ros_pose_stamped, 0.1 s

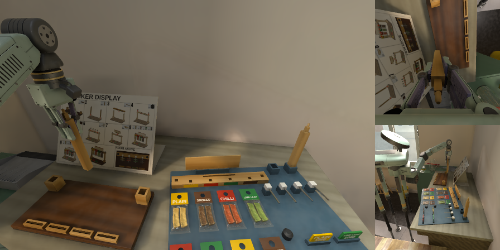R 708 240 256, -1 -1 -100, -85 53 0, 20. Base. Head -11 29. Camera 245 -17 504, 85 -17 -49, -19 -98 0
pose: {position: {x: 0.7084, y: 0.2405, z: 0.2556}, orientation: {x: 0.484, y: -0.875, z: 0.005, w: 0.006}}
gripper: {position: 0.0198}
base: {forward: 0.0000, left: 0.0000, turn_left: 0.000}
head: {pan: -0.192, tilt: 0.514}

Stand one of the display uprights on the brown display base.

pose: {position: {x: 0.7152, y: 0.2962, z: 0.2566}, orientation: {x: 0.521, y: -0.853, z: 0.002, w: 0.003}}
gripper: {position: 0.0096}
base: {forward: -0.0001, left: 0.0001, turn_left: 0.000}
